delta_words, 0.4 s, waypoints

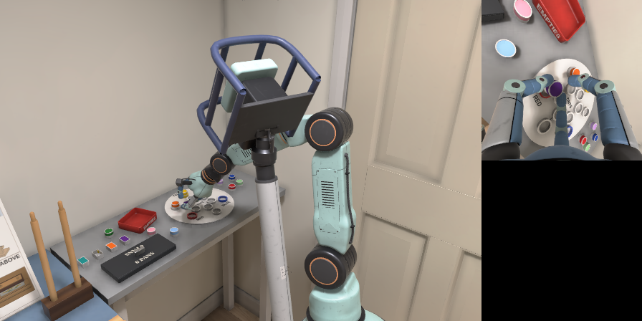R -191 705 1188, -57 76 32, 10 -32 94, 29, tips 0 -24 146, 17 10 145, -21 11 147. Base. Camera 787, 0 42 91, 100 0 0

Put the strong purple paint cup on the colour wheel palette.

R right 82 down 6 away 35 cw 4 close 15t500503499i500500500m504497498
